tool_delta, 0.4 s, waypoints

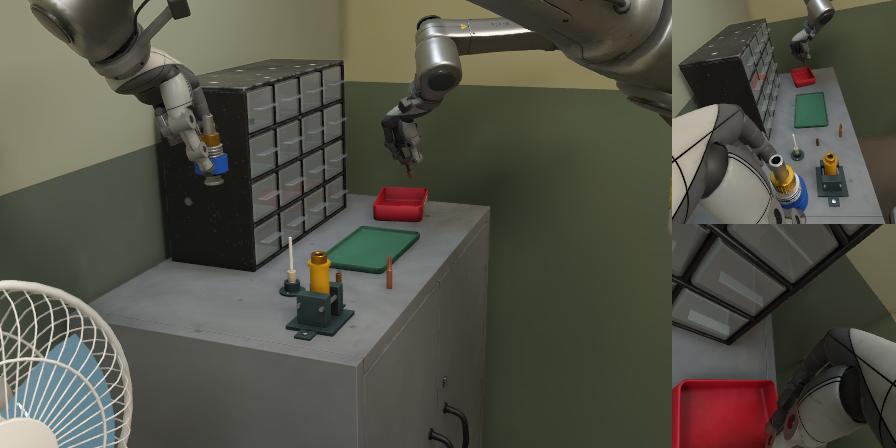R 132 361 1557, 16 97 16, -61 -3 79, 0, tips 18 43 122, 19 59 123, 7 48 68, -11 46 60. L -148 199 906, 39 92 -1, -3 0 -100, 19, tips 15 -26 134, 16 -74 135, 7 -49 68, -11 -47 60. Base. Camera 1364, -1 30 95, 100 2 0

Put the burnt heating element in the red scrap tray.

R479518528499498502500t501510496i502491496m500500500r500499501 L500500500500500500485t502477494i503523493m500500499r500501500 B500500500
